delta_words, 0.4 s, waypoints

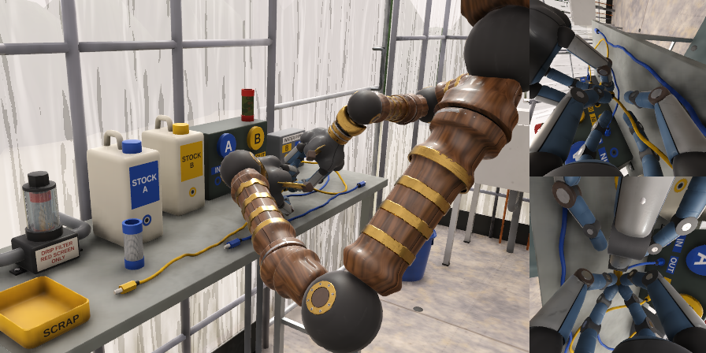R 79 403 1286, -57 77 29, -17 -45 88, 8, tips 0 -15 177, 16 3 177, 1 13 176, -11 -1 175. L 40 406 1224, 30 43 85, 57 64 -52, 38, tips 0 29 179, 28 0 179, 0 -28 179, -28 0 179. Base. Camera 462, 1 29 96, 100 -2 0

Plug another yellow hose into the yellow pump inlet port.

R close 8t500515490i479487485m494483489r513505492 L right 3 away 7 close 11t500494499i494500500m500505500r505500500 B500500500
